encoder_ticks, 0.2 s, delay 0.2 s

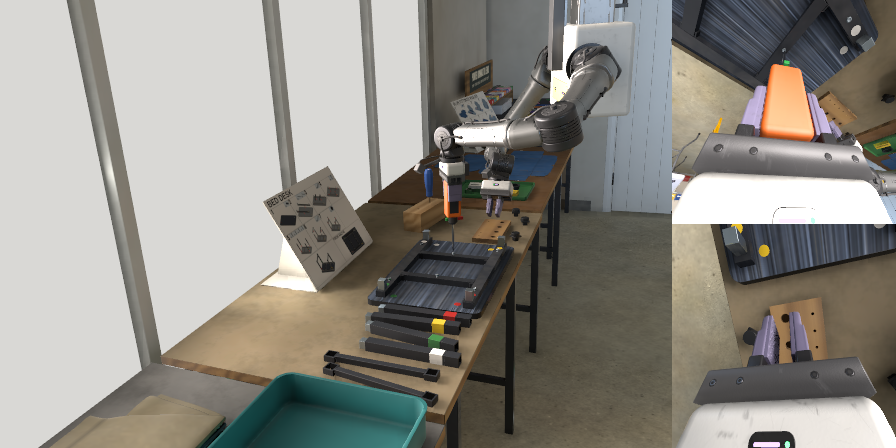R joints 34 13 -86 105 21 -57 21, 316 137 96, 22 58 -79, 94 -34 1, 16. L joints 57 63 -73 109 72 -83 -124, 460 349 224, 0 0 -100, 19 -98 0, 42. Torso joints 469. Base. Camera 565 2135 754, 13 -94 -32, -99 -11 -8
2432,2197,1067,3239,2290,1395,2291,16,2698,2763,1219,3283,2873,1105,632,42,469,0,0,2048

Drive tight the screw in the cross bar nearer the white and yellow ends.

2431,2199,1067,3240,2289,1395,2291,16,2680,2755,1212,3270,2857,1125,631,32,469,0,0,2048
